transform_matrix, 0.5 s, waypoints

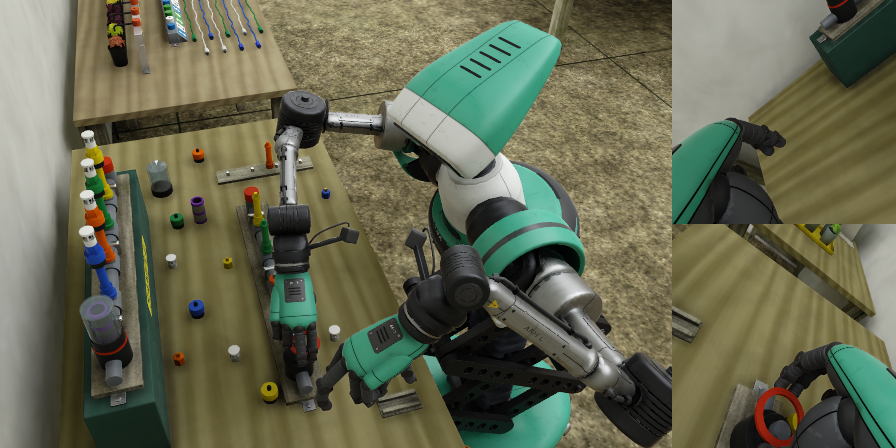R 481 170 95, 1 2 -100, 17 98 2, 49, tips 15 15 124, 24 78 126, 6 79 125, -10 40 66, -21 39 60. L 444 399 273, 0 0 -100, -100 0 0, 96, tips 15 12 123, 24 -105 124, 6 -106 125, -10 -40 66, -21 -39 59. Base. Camera 612 865 1001, -19 -72 -67, -96 27 -1
right matrix: -0.985 0.175 0.010 0.481 0.175 0.984 0.023 0.170 -0.006 0.025 -1.000 0.095; gripper: 0.049; thumb: 0.015 0.015 0.124; index: 0.024 0.078 0.126; middle: 0.006 0.079 0.125; ring: -0.010 0.040 0.066; little: -0.021 0.039 0.060
left matrix: 0.000 -1.000 0.000 0.444 -1.000 0.000 0.000 0.399 0.000 0.000 -1.000 0.273; gripper: 0.096; thumb: 0.015 0.012 0.123; index: 0.024 -0.105 0.124; middle: 0.006 -0.106 0.125; ring: -0.010 -0.040 0.066; little: -0.021 -0.039 0.059
base: 0.000 0.000 0.000

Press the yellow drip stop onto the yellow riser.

right matrix: -0.984 0.176 0.011 0.494 0.176 0.984 0.021 0.162 -0.007 0.023 -1.000 0.076; index: 0.024 0.078 0.125; middle: 0.007 0.079 0.125
left matrix: 0.000 -1.000 0.000 0.443 -1.000 0.000 0.000 0.399 0.000 0.000 -1.000 0.273; index: 0.023 -0.106 0.124
